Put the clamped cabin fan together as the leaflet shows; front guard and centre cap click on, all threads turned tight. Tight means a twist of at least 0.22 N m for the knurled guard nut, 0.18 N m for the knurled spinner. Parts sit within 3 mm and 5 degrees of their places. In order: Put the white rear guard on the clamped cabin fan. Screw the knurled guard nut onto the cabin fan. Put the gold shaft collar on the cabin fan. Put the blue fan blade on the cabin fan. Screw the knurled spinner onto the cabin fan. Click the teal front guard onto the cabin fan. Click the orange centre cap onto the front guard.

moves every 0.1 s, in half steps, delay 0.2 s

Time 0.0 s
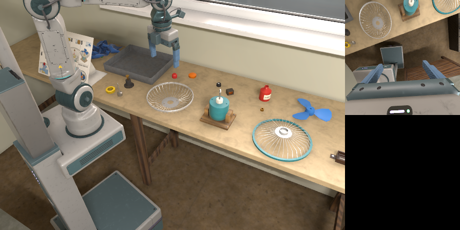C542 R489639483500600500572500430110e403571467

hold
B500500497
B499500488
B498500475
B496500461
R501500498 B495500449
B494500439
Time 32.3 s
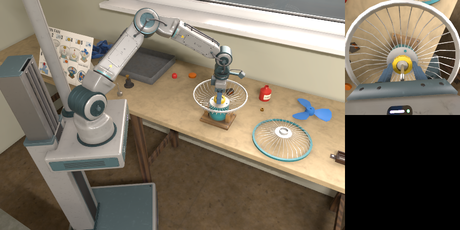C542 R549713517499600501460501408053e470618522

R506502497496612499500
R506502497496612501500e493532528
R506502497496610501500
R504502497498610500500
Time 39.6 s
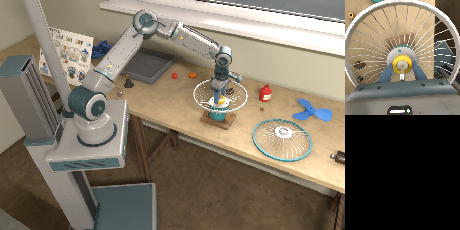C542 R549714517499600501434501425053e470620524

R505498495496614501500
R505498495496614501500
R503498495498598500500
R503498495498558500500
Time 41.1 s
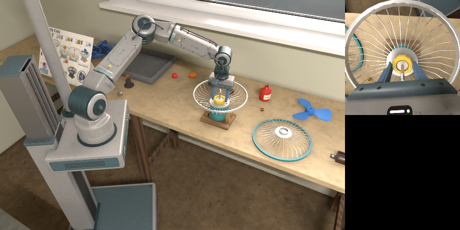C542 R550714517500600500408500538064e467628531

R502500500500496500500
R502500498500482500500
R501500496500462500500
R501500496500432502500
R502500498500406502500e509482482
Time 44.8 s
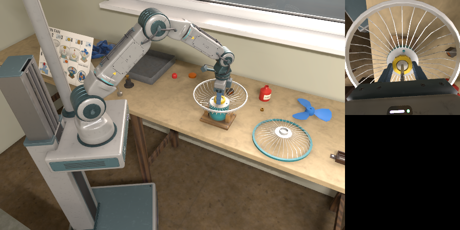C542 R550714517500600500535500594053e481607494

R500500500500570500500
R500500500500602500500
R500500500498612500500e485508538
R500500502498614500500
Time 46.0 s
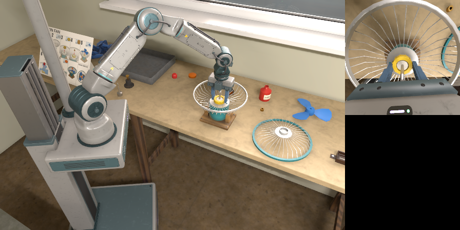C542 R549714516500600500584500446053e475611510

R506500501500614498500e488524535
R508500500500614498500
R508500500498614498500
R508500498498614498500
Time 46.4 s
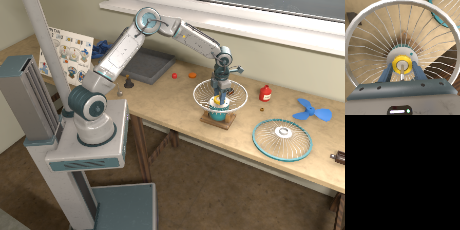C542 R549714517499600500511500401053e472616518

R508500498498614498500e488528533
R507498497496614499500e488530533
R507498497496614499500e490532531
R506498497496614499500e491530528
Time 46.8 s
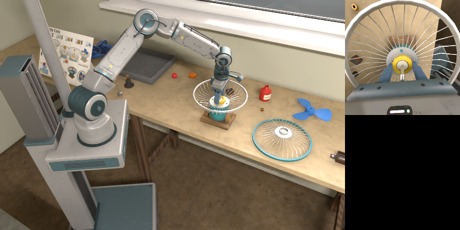C542 R549714517499600501445501416053e470619522

R505498495496614501500
R505498495496614501500
R505498495496612501500e496532521
R503498495496586501500
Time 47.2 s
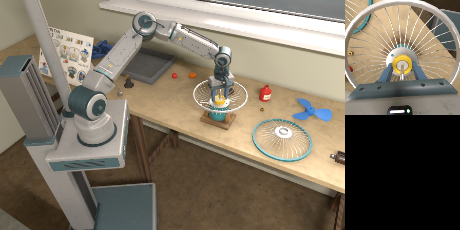C542 R550714517500600501402500481053e468624528

R503498495498544500500
hold
hold
R500500500500500500500
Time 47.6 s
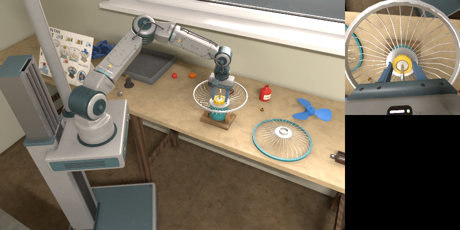C542 R550714517500600500407500538053e467628531

hold
hold
hold
R500500498500500500511
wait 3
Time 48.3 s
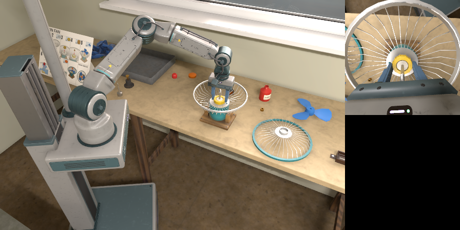C542 R550714517500600500408500539055e467629531

R500500500500498500500
R502500498500484500500
R503500495500466500500
R501500496500436500500
R500500498500410502500e507482484
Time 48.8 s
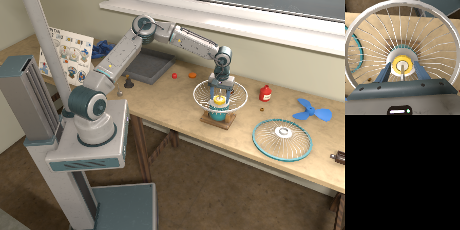C542 R550714517500600500406500535064e467628531

R500500500500394500500
R500500500500390500500
R500498500502390500500e508474476
R500498498502390502500
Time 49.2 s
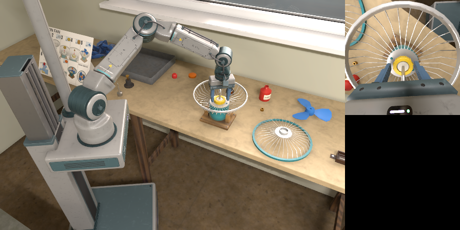C542 R550714517500600500402500480064e469625528

R500500498500390502500
R500500500500390500500
R500498500500390500500e508480476
R500498500502390500500
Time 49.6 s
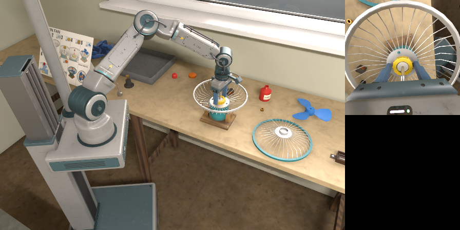C542 R550714517500600500443500418064e471619522

R500500500502390500500
R500500498502390500500
R500500498500390500500e511484473
R500500500500390500500
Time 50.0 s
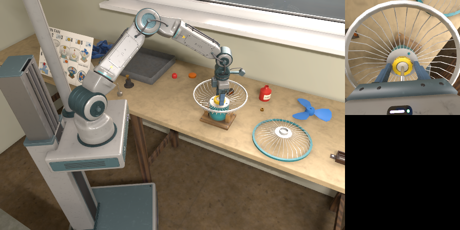C542 R550714517500600500526500403064e473614514

R500500502500390500500
R500498500500390500500
R500498500502390500500e511488471
R498500500500390500500
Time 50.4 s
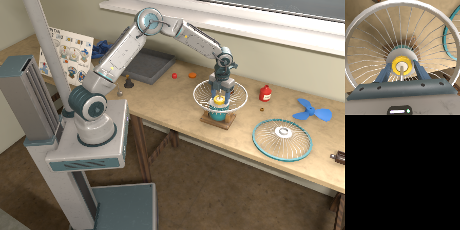C542 R550715517500600500581500441064e475611510

R500500500500392500500
R500498498500392500500
R500500498502390502500
R500500500502390502500e514492469
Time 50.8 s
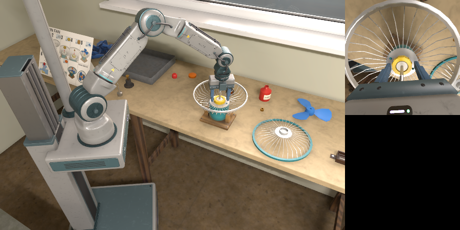C542 R550714517500600500597500522064e478608502

R502500500502390500500
R500500500502396500500
R500500500500428500500
hold
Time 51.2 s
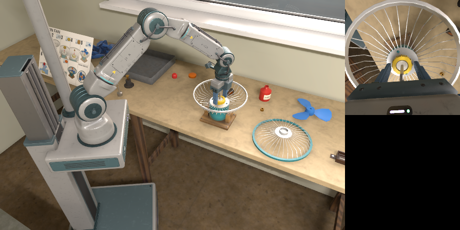C542 R550714517500600500554500584064e481607495

R498500502500494500500
hold
R500500498
R500500498500500500460
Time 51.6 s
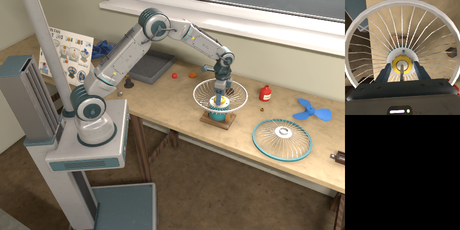C542 R550714517500600500534500594064e481607494

R500500500500500500460
R500500500500500500460
R500500500500502500490
R500500500500522500490
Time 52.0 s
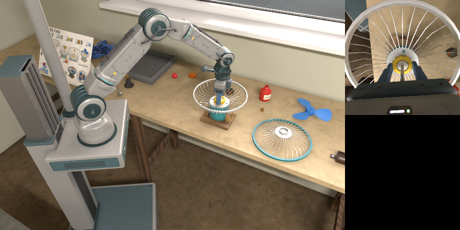C542 R550714517500600500534500594053e481607494

R500500500500564500490
R500500500500600500500e484506534
R500500500498616500500
R500500500498618500500
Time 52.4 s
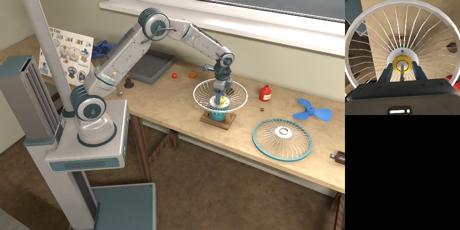C542 R550714517500600500551500586053e481607495

R502500502498618500500
R502500502498620500500e485512540
R502500502498620500500
R502500502498618500500
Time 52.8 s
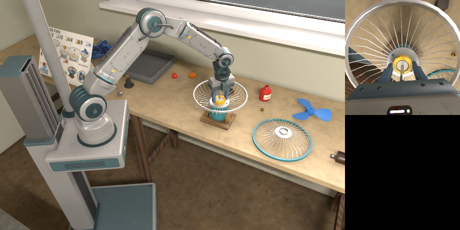C542 R550714516500600501598500522053e478608502

R504500501498618500500e487520537
R504498501498618500500
R506498501498618500500
R506498501500618498500e488522535
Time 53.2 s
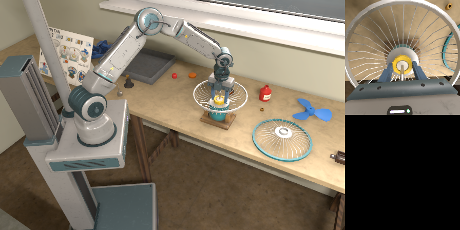C542 R549715516500600500576500435053e474612512

R506498501500620498500
R506498501500620498500
R508498498498620498500e488524533
R508498498498618498500e486528535
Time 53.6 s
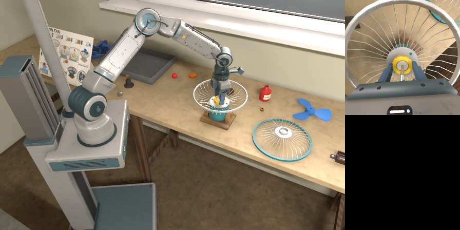C542 R549715517499600500503501400053e472616518

R507498497496618499500
R507498497496618499500
R506498497496620499500
R505498495496620499500e490532531
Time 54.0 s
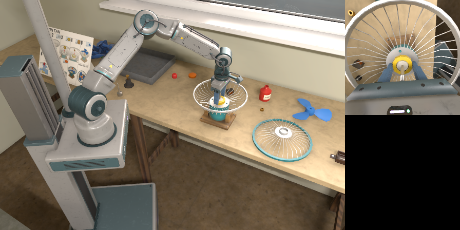C542 R549715517499600502436501423053e470620523

R505498495496618501500
R505498495496604501500
R503498495496576501500
R503498495498550500500
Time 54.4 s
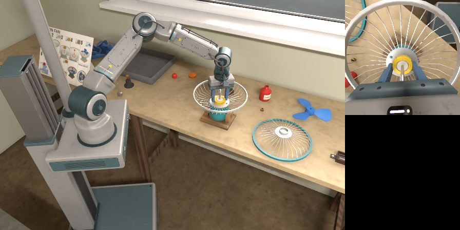C542 R550715517500600501400500504053e468626529

R503498495498530500500e501512506
R503498495498518500500
hold
R503498495500504500500
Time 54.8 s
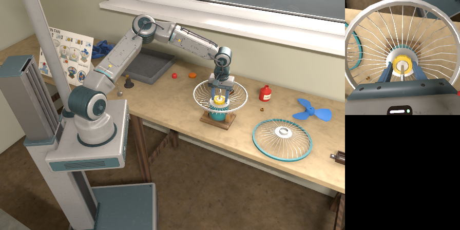C542 R550715517500600500406500534053e467628530

hold
hold
R500500500500500500500
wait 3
R502500498500500500511
hold
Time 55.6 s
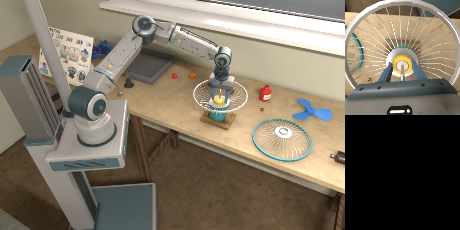C542 R550715517500600500407500538053e467629531

hold
R498500500
hold
hold
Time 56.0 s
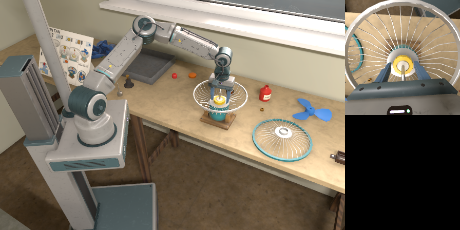C542 R550715517500600500407500538064e467629531

hold
R502468498500502500500
R503434495
R503404495
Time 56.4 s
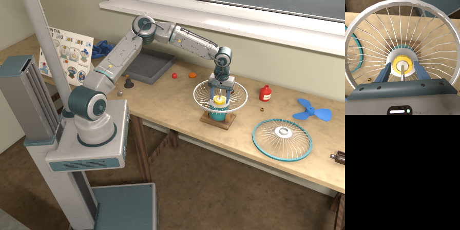C542 R550715517500600500407500538064e467629531

R500400498e485462487
R500416502
R500442500
R500472498
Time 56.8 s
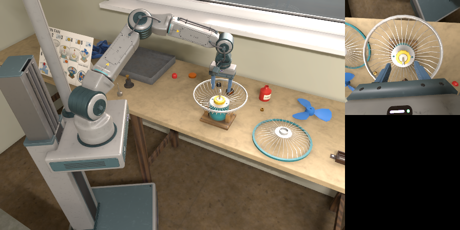C542 R550696517500600500408500538064e465621528

hold
R500498500
hold
hold
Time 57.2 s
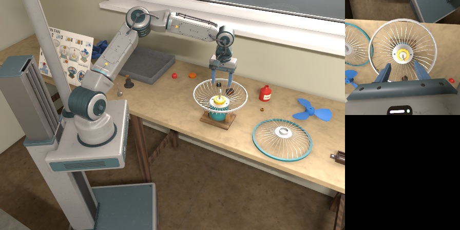C542 R550691517500600500408500538064e464618527

hold
hold
B505500496
B514500488
R502502500 B525500478
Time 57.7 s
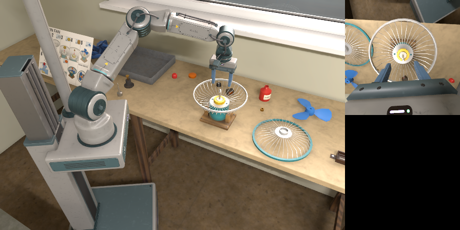C542 R550691517500600500408500538064e464618527

B535499469
R503502497 B545498461
B553498454
R503502497 B560497450
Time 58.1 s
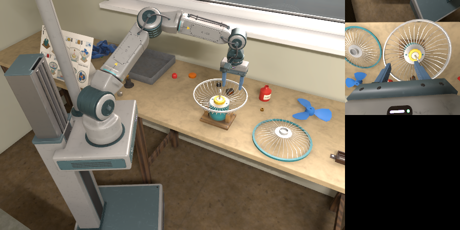C542 R567691505501600500411500545064e482618522

B566497445
B570496441
R501500497 B573496439
B574496438
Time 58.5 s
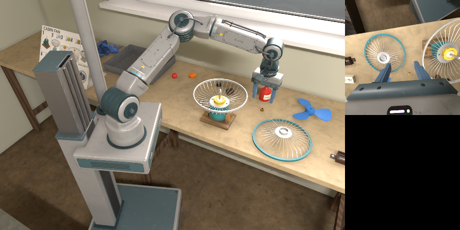C542 R594691482500600500418500557064e507618512

B574496439
B572496440
B568496443
B563497448
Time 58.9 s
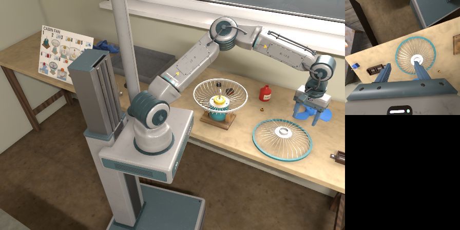C542 R624691447500600500429500570064e544618492

B556497454
B549498461
B540498468
R499498501 B530499477
